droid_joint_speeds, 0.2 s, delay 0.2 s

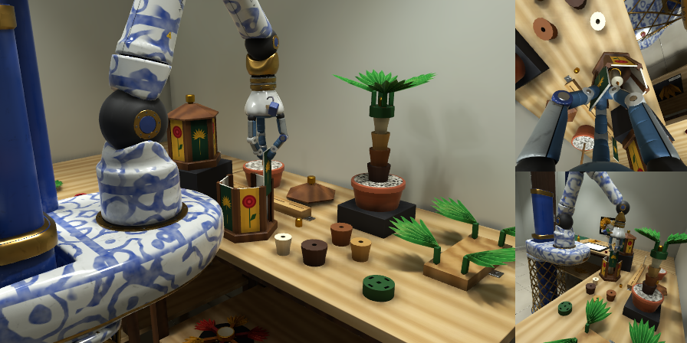R joints 4 15 18 121 -10 47 -100, 421 65 961, -2 -4 -100, -51 86 -3, 0, tips 0 -10 146, 5 4 146, -5 3 145. Torso joints 540. Base. Camera -324 -737 1247, 64 71 -29, 74 -67 -2

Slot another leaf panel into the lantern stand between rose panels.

[-0.10, 0.31, -0.11, 0.09, -0.20, -0.38, 0.19, 0.96, 0.000, 0.000, 0.000, 0.000, 0.000, 0.000, 0.000, 0.000, 0.000, 0.000, 0.000, 0.000, 0.00]
